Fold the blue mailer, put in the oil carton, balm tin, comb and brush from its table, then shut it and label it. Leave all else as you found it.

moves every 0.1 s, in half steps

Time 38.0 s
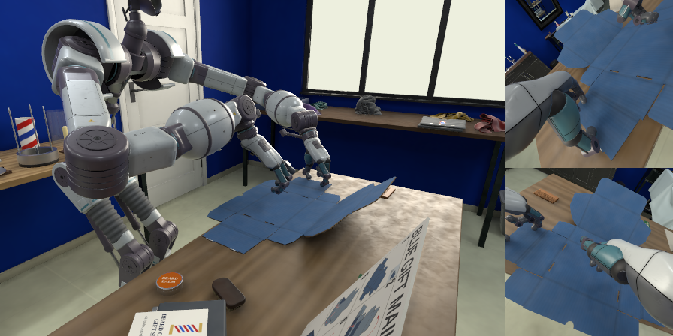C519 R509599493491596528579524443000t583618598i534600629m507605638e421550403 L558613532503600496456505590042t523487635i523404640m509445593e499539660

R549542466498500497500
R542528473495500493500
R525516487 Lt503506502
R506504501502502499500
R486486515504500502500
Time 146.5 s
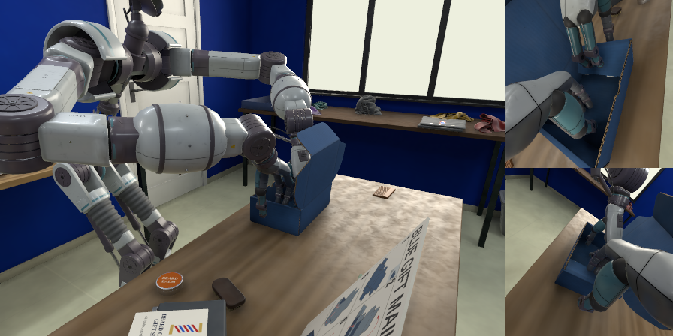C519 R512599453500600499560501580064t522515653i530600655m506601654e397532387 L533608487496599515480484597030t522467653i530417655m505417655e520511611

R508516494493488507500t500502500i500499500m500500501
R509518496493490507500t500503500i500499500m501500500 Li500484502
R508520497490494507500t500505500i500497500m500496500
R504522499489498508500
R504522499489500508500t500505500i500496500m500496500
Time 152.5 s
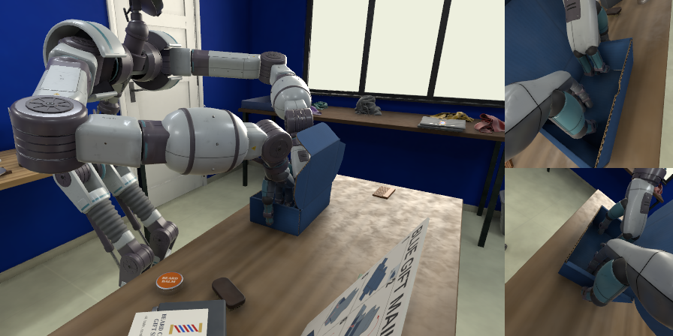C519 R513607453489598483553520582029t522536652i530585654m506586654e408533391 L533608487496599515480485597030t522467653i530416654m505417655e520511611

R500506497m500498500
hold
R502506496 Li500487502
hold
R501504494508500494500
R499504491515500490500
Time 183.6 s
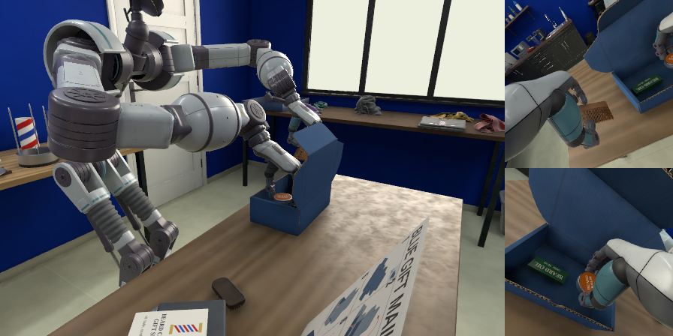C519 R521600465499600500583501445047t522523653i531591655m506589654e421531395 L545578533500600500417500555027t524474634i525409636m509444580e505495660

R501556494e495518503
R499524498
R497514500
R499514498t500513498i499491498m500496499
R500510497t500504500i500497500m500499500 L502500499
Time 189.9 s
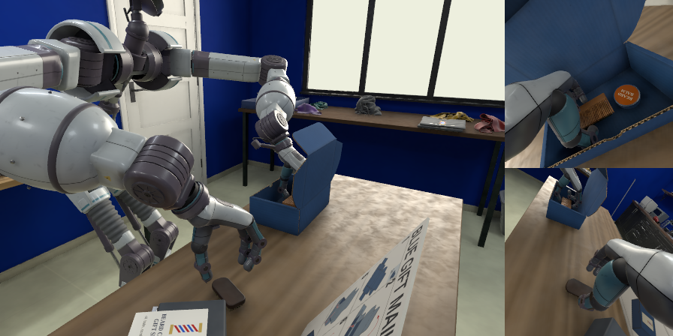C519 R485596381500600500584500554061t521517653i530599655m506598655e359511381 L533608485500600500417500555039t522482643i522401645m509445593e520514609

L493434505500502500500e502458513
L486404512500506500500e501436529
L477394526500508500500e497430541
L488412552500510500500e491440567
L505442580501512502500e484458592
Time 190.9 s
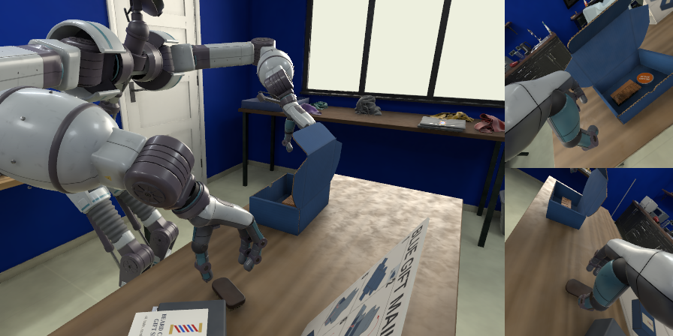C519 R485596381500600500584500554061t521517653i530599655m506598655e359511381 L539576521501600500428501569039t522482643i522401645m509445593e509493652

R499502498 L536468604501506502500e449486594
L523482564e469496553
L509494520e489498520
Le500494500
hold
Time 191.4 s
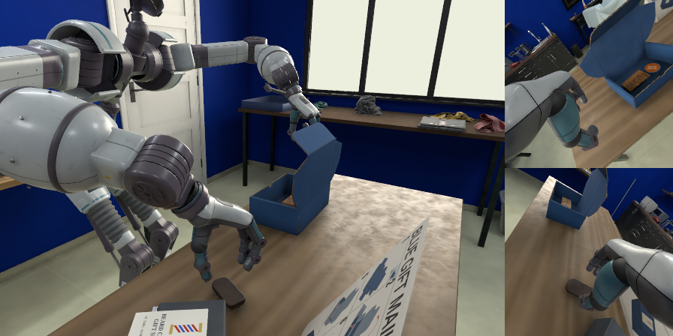C519 R485596381500600500584500554061t521517653i530599655m506598655e359511381 L544572535500600500430500571039t522482643i522401645m509445593e502491665

hold
hold
hold
L501498502
hold
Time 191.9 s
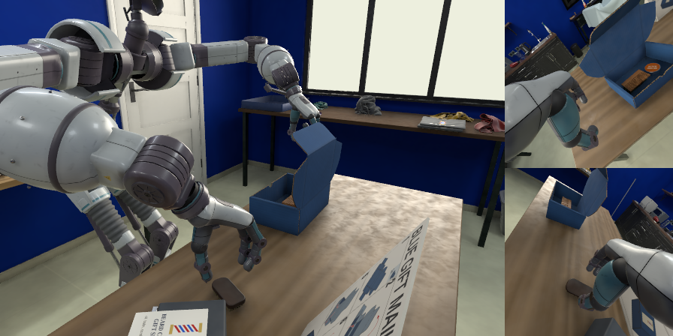C519 R485596381500600500584500554061t521517653i530599655m506598655e359511381 L544572536500600500430500571039t522482643i522401645m509445593e502491665

hold
hold
hold
R499526498500506500500
R498552494500512500500
R498550497
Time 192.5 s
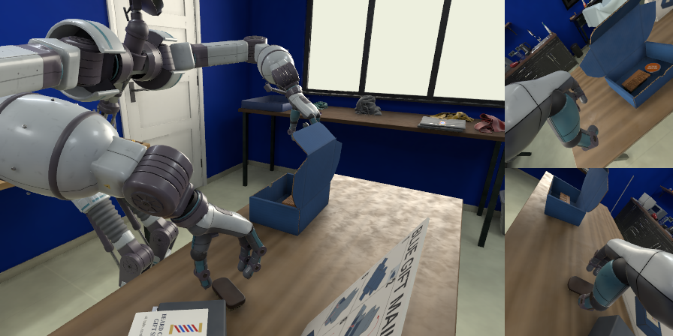C519 R485601381500600500586500550061t521517653i530599655m506598655e359512381 L544572536500600500430500571039t522482643i522401645m509445593e502491665

R499532498
R500522500
R500520500t500502500i500498500m499498500 L498500501
R500516500t500505500i500495500m499495500
R500510500m500495500
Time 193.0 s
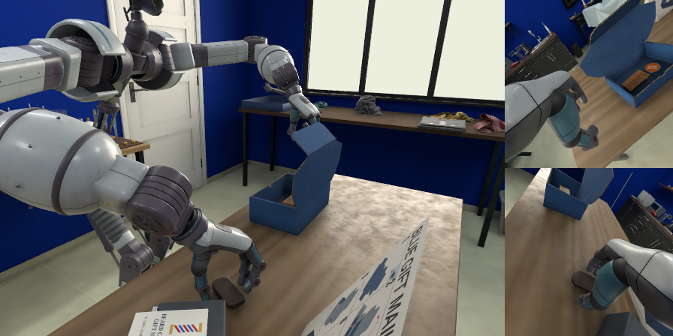C519 R485608380500600500587500550057t521519653i530597655m506596655e360514381 L544572536500600500430500571039t522482643i522401645m509445593e502491665

R500504500t500505500i500495500m500495500
R500502500t500504500i500495500m500495500
Rt500504500i500495500m500495500
R501502502t500504500i500495500m500495500
Rt500504500i500495500m500495500
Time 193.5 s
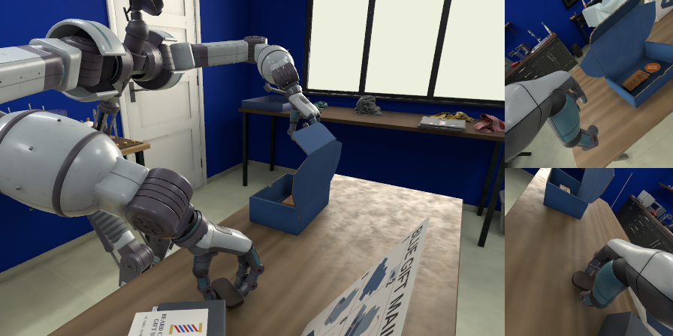C519 R485609380500600500587500550043t522525653i530589655m506589655e361514381 L544572536500600500430500571039t522482643i522401645m509445593e502491665

R500502500t500504500i500495500m500495500
Rt500504500i500494500m500495500
Rt499500500i500494500m500500499
Rt500502500i500499500m500499500
Rt500508499i500496499m500497499
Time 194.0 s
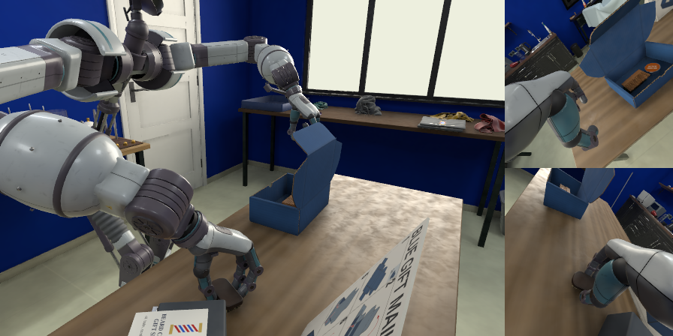C519 R485609380500600500587500550038t521526654i530583655m506586654e361514381 L544572536500600500430500571039t522482643i522401645m509445593e502491665

R500498500t501515497i500493498m500495499
R500484500t501519496i500490497m500494498
R500462500
R500432500t501518496i500488497m501492498
R500408503
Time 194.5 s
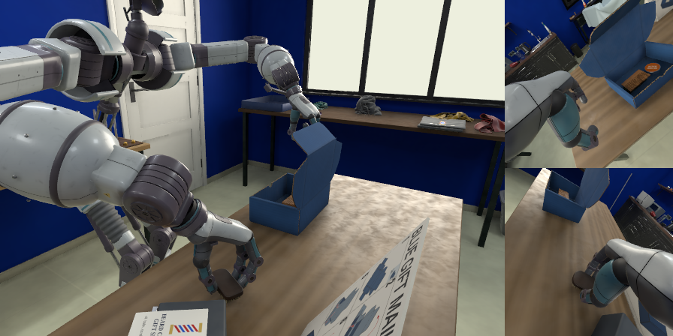C519 R485601380500600500587500550035t522529653i530583655m506585655e358512381 L544572535500600500430500571039t522482643i522401645m509445593e502491665

R499400516500504500500i500489497
R504404537500508500500
R510432574501518502500
R519462607501530502500
R520484618502536499500
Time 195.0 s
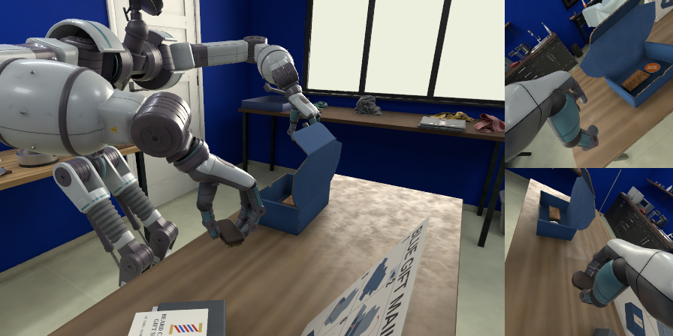C519 R487581395499600499593501537035t522528653i530583654m506584655e353508382 L544572535500600500430500571039t522482643i522401645m509445593e502491665

R517494615502536499500
R518500609502536499500e521498495
R524502608502538499500
R537500616502542499500
R552504622500542500500
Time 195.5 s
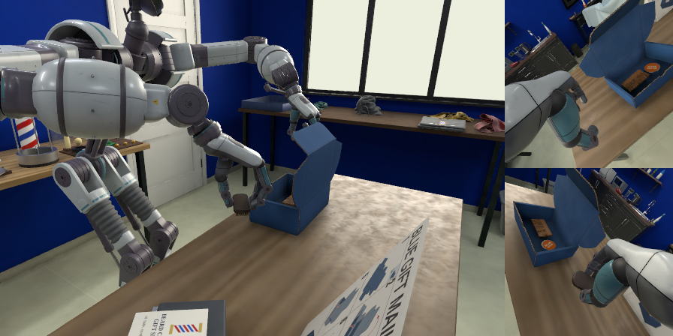C519 R493580425500600500600500502035t522528653i530583654m506584655e361509381 L544572535500600500430500571039t522482643i522401645m509445593e502491665

R565510623500542500500
R571510626500544500500e660534512
R570514624500544500500e672534526
R564514616500544500500e674534542
R555524596498540501500
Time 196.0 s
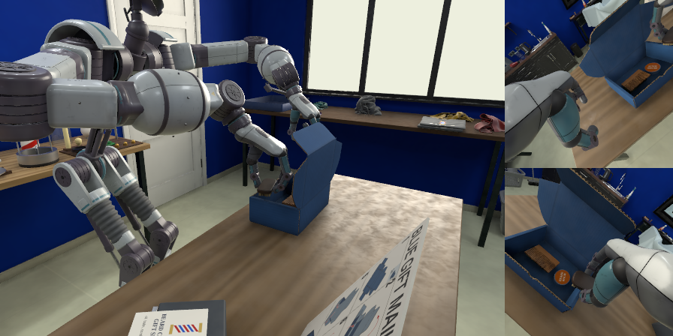C519 R510583458500600501593500462035t522528653i530583654m506584655e403518386 L544572535500600501430499571039t522482643i522401645m509445593e502491665

R546536565498534501500
R537560532498524501500
R534584503e536544524
R525586490500502500500e514534512
R510554490
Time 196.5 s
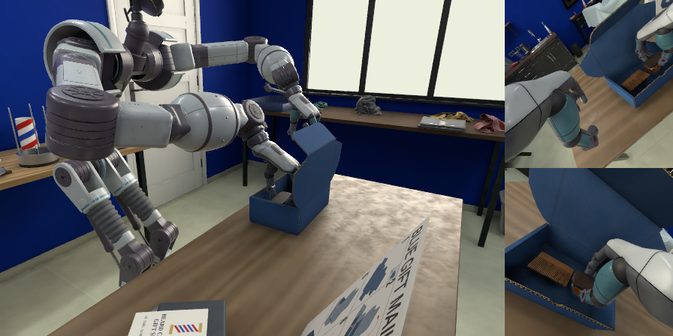C519 R520599466500600500584500446035t522528653i530583654m506584655e421529395 L544572535500600500430500571039t522482643i522401645m509445593e502491665

R502524496t502518496m500492497
R498514501
R498512501t501510498i500494499m500496499
Rt499501500i500499500m500500501
Rt499500500i500501500m500501500
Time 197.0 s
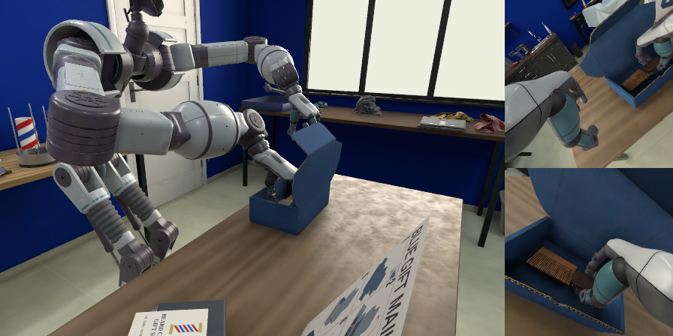C519 R521603466500600500584500446036t522528654i530584655m506585655e420531395 L544572536500600500430500571039t522482643i522401645m509445593e502491665

Rt499499500m500501500
Ri500501500m500501500
Rt500499500i500501500m500501500
R500502500t500496500i500505500m500505500
Rt500494499i500507499m500507499
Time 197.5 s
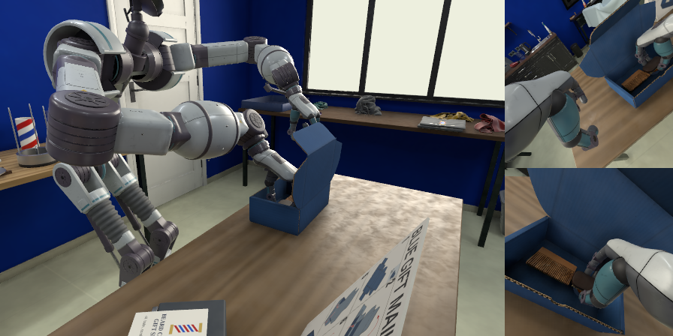C519 R521603465500600500584500446041t522525654i530586655m506587655e420531395 L544572536500600500430500571039t522482643i522401645m509445593e502491665

Rt500496500i500506500
Rt500500499m500503500
Rt500502500
hold
Rm500499500
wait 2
Lt500500501i500499501m500500501
Lt501506505i501493506m499499512
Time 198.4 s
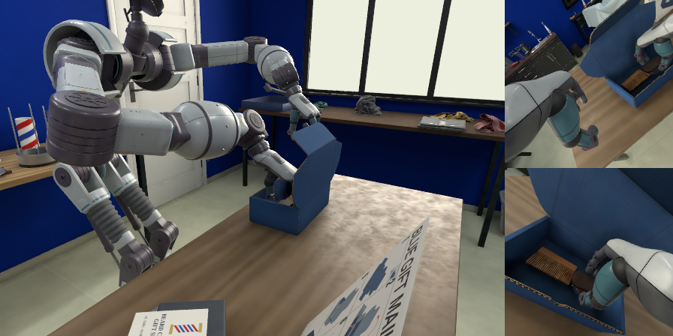C519 R521604465500600500584500446048t522523653i530592655m506592655e420531395 L544572536500600500430500571039t522483643i522401645m509445593e502491665

Lt503516509i503481509m498491535
Lt501523509i504478508m497458556
Lt499522504i506482503m498435548
Lt499515500i505491500m499441526
Lt498507499i504495499m500466505
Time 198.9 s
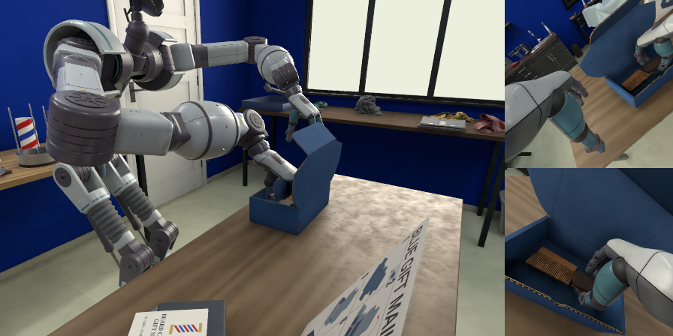C519 R521604465500600500584500446048t522523653i530592655m506592655e420531395 L544572536500600500430500571107t523509653i528375654m506388654e502491665

Lt498505499i502496499m500481500
Li501496500m500490500
hold
hold
hold
R498494501 L500498500499504498500i500502501
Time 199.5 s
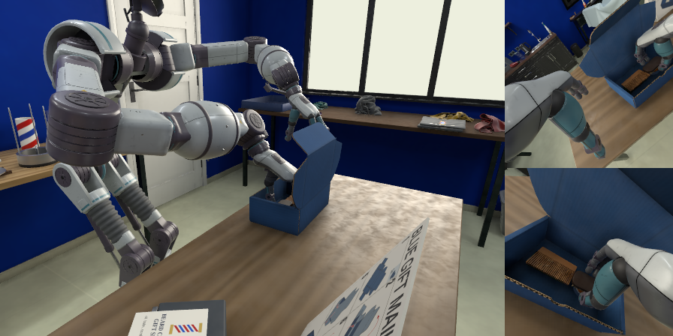C519 R521604465500600500584500446048t522523653i530592655m506592655e420531395 L544572536500600500430500571119t521514652i530370653m506370655e502491665

R493466505500498500500 L500492497498524490500t500496501i500508501m500504500
R485434506500496500500e490468490 L501486492498544480500t500493502i500512501m500507500e489494515
R466416504500492500500e477454482 L503482490496552473500t500490501i500513500m500510500e489490515
R445412492500490500500 L502482489494554475500t500489501i500511500m500511500e489490515
R418434460501486502500 L502488489496554476500t500489500i500510500m500511500e492494510
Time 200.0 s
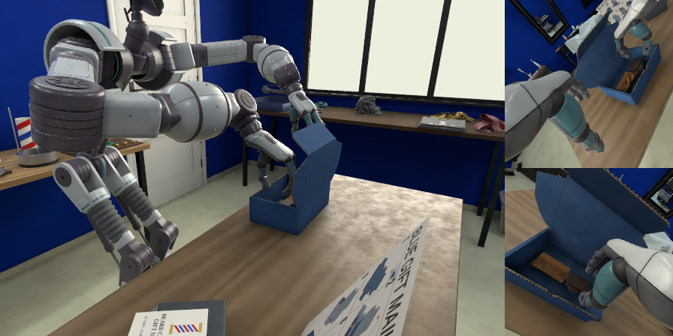C519 R514587466501600500587499451048t522523653i530592655m506592655e414522391 L545569533517598495462511592100t521504654i530386654m506380654e499490669

R405454430501484502500 L507486485496552476500t500490500i500510500m500511500e497486502
R411472426498484501500 L506492484495548479500t500490500i500511500m500511500e502484496
R432474438497482500500 L507488483495544479500t500490500i500511500m500511500e502496499
R455482456494474499500 L511498488496542481500t500490500i500511500m500511500e504540502
R480482475488462494500 L514498488496544481500t500491500i500505500m500511500e505572507
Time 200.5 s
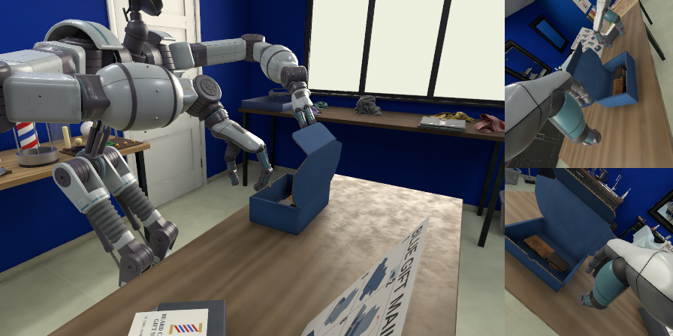C519 R494578449502600497595497468048t522523653i530592655m506592655e382514381 L547565528531593480509518598068t521489654i530402655m506397655e499491669

R498482487482452488500 L514498488498546480500t500491500i500505500m500510500e508572497
R502484489479446488500 L513500484497550478500t500491500i500503500m500505500e510566490
R501480484480444485500 L514494478496552476500t500501500i500502500m500501500e513556481
R500482483480442485500 L514498478497554475500t500497499i500505499m500502499e518556470
R505480482479440483500 L514496475497554475500t500500499i500501500m500502500e521546463
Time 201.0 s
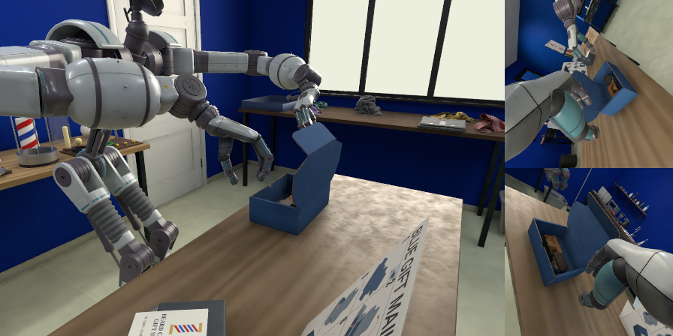C519 R494573445519597483597484519048t522523653i530592655m506592655e367510381 L551563523536585460556514581054t521481653i530408654m506406654e502508665

R507484483480440485500 L517502476496552476500t500499500m501500500e523538457
R510486483480444485500 L520500476496550476500t500494500i500503500m500502500e526526450
R510486483481448487500 L518500477497548478500t500497500i500499500m500501500
R508488484482452488500 L516500477498544480500t500495500i500502500m500502500
R508490484485454489500 L517504476500534483500t500501500i500498500m500499500
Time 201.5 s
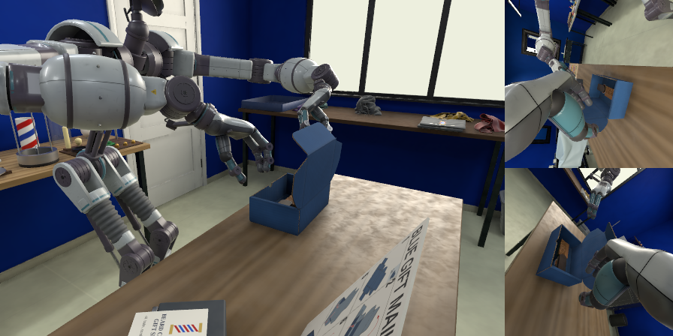C519 R497568441541589480572482567048t522523653i530592655m506592655e358508381 L555563516529575441588502547046t521476653i530409654m506408654e508516653

R511492485485456489500 L523504469501522487500t500501500m500499500
R512492482483458490500 L525506466500514493500i500498500
R513492484483458490500 L528510460e521502446
R513492484483458490500 L533514457502502499500e520498445
R515492482483456490500 L534514454e519500443
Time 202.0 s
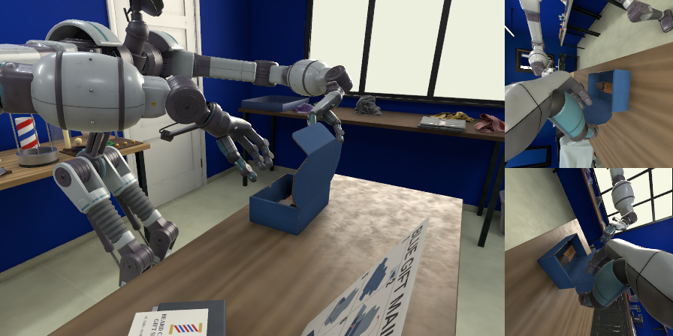C519 R501565437557581487537489592048t522523653i530592655m506592655e358507381 L562565506526573437594497535048t521476653i530408654m506407654e514518639

R516492481482450488500 L523510469
R522492479479444488500 L509502489
R532498480482452488500
R545502481487468492500
R566512478493484497500
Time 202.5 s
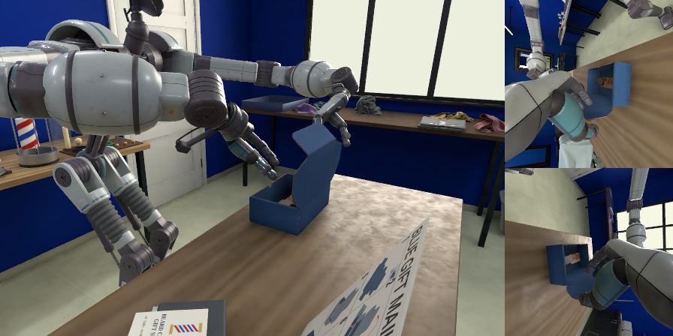C519 R509564433568573502495502600048t522523653i530592655m506592655e369510381 L565566502526573437594497535048t521476653i530408654m506407654e515518634

R579518481
R556516490498500501500
R521506495
hold
R496496501
